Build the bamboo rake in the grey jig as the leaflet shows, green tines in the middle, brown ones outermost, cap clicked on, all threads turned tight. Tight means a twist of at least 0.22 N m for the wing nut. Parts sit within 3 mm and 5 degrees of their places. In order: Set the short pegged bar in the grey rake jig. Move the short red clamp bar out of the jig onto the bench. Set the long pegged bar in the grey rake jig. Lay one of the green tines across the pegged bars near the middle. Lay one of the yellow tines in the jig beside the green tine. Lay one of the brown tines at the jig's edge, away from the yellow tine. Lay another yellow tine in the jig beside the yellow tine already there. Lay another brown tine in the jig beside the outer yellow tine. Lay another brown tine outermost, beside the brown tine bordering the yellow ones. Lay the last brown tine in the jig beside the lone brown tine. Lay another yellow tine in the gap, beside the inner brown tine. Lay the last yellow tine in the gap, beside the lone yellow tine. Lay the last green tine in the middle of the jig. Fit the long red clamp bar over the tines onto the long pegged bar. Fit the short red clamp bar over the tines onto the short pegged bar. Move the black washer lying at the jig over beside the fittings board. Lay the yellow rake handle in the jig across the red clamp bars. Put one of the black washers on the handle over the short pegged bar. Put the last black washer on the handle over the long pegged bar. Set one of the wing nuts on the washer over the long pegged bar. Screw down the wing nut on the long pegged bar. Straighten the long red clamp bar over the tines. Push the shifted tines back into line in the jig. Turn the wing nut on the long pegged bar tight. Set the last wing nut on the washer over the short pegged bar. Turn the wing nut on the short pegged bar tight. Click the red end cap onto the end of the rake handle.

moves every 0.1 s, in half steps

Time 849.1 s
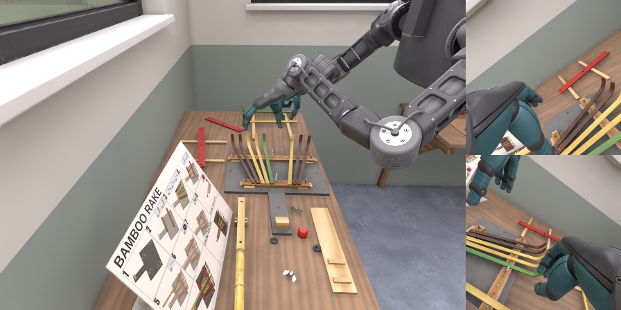C532 R554622512500600499402500520017t515531624i523563625m506563625r490540566e622597585 L525610470500600500600500496096t515512623i521394624m504394625r487393622e591583389

hold
hold
R500508500e497506501 L500508500e500506500
R500520500e497518501 L500520500e500520500
R500534500e498534499 L500536500e500536500
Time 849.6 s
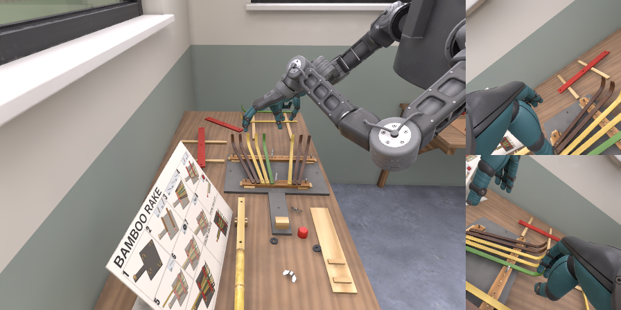C532 R554624512500600499402500520017t515531624i523563625m506563625r490540566e622599585 L525612471500600500600500496096t515512623i521394624m504394625r487393622e591585389

R500546500e501544498 L500546500e502544501
R500558500e504548500 L500558500e504550500
R500554500e504546500 L500552500e503548499
R500546500e500544500 L502546501e500544500
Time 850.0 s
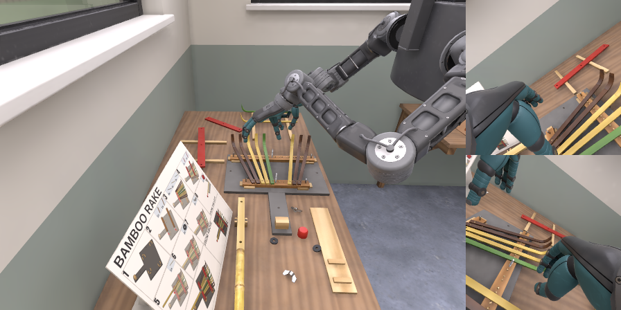C532 R554634512500600499402500520017t515531624i523563625m506563625r490540566e623608585 L525623470500600500600500496096t515512623i521394624m504394625r487393622e591595389

R500542500e500544500 L500542500e500544500
R500542500e500544500 L500544500e500544500
R500544500e500544500 L500542500e500544500
R500542500e498544499 L500542500e500542500
